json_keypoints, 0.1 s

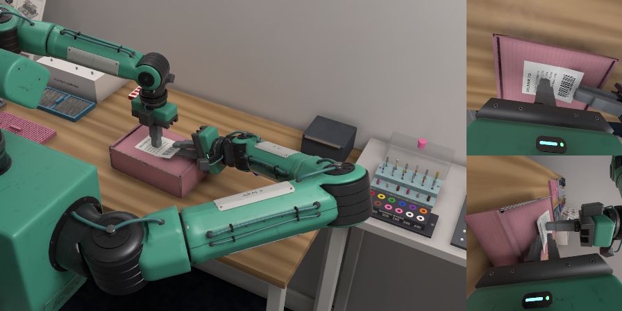R 558 -62 90, 5 94 -34, 2 34 94, 13. L 560 10 83, 0 -1 -100, -5 -100 1, 0. Base. Camera -449 -711 993, 71 35 -61, 47 -88 4
{"right": {"points": [551.5, -174.5, 130.7, 557.5, -67.4, 74.5, 558.0, -56.2, 105.6]}, "left": {"points": [559.4, 11.3, 202.9, 559.4, 0.4, 82.9, 560.4, 20.4, 82.8]}, "base": [0.0, 0.0, 0.000]}

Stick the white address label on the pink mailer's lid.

{"right": {"points": [550.8, -199.7, 135.2, 556.4, -92.9, 78.2, 557.2, -81.3, 110.2]}, "left": {"points": [560.4, 11.6, 206.3, 559.7, 1.5, 86.3, 560.7, 21.8, 86.3]}, "base": [0.1, 0.0, 0.000]}
